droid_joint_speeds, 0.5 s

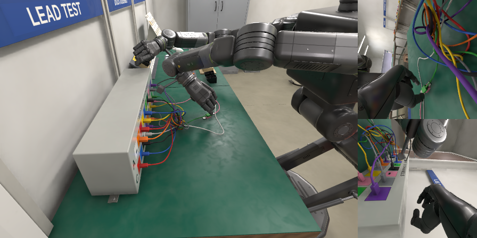R joints 79 37 -64 64 135 -34 -119, 731 -150 183, 83 31 -47, -13 92 37, 6, tips 17 32 106, 18 62 108, 6 43 74, -10 40 66, -21 39 59. L joints 101 -12 -127 43 138 -114 152, 436 -10 36, -49 -23 -84, 42 -91 0, 12, tips 15 -27 125, 15 -66 126, 6 -44 74, -10 -40 66, -22 -39 60. Torso joints 221. Base. Camera 572 622 431, -2 -83 -56, -100 4 -2

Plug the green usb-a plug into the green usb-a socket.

[0.00, 0.00, 0.00, 0.00, 0.00, 0.00, 0.00, 0.94, 0.000, 0.000, 0.000, 0.000, 0.000, 0.000, 0.000, 0.000, 0.000, 0.000, 0.000, 0.000, 0.000, 0.000, 0.000, -0.05, 0.01, 0.07, -0.02, -0.08, -0.02, 0.02, 0.87, 0.000, 0.000, 0.000, 0.000, 0.000, 0.000, 0.000, 0.000, 0.000, 0.000, 0.000, 0.000, 0.000, 0.000, 0.000, 0.001, 0.000, 0.000, 0.000]
